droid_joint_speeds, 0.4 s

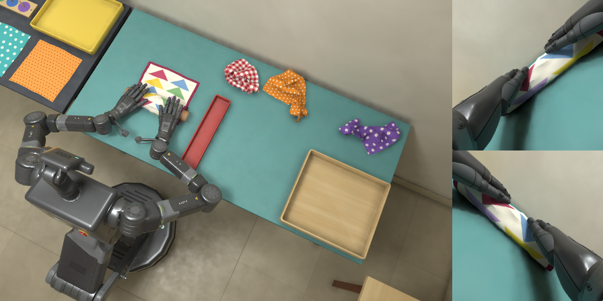R joints 60 41 -76 119 -6 -65 76, 543 -82 -10, 51 11 -86, 84 18 52, 30, tips 55 104 74, 26 144 97, 4 153 102, -18 145 97, -40 124 84. L joints 53 39 -67 120 -6 -64 69, 543 83 -10, 51 -11 -86, -84 18 -52, 30, tips 57 -103 75, 27 -143 97, 4 -153 102, -18 -145 98, -39 -120 89. Torso joints 188. Base. Camera 75 -577 1626, 26 11 -96, 42 -91 1

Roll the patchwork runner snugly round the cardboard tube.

[-0.05, 0.02, 0.00, 0.10, -0.05, -0.07, 0.01, 0.69, 0.000, 0.000, 0.000, 0.000, 0.000, 0.000, 0.000, 0.000, 0.000, 0.000, 0.000, 0.000, 0.000, 0.000, 0.000, -0.06, 0.02, 0.00, 0.10, -0.06, -0.06, 0.01, 0.68, -0.001, 0.000, -0.001, 0.000, 0.000, 0.000, 0.000, 0.000, 0.000, 0.000, 0.000, 0.000, -0.001, -0.002, -0.004, 0.000, 0.000, 0.000, 0.000]
